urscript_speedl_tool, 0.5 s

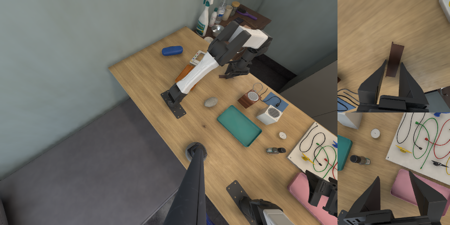R 599 506 -64, 21 89 40, 95 -8 -32, 75. L 391 608 520, -1 100 -3, 2 3 100, 37. Camera 620, 0 92 38, 100 0 0

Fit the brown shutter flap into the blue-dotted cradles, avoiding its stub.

speedl(in_tool([0.000, 0.000, 0.000, 0.00, 0.00, 0.00]), a=5) # right
rq_move(0) # right
speedl(in_tool([0.001, 0.002, -0.012, -0.03, -0.01, -0.01]), a=5) # left
rq_move(174) # left
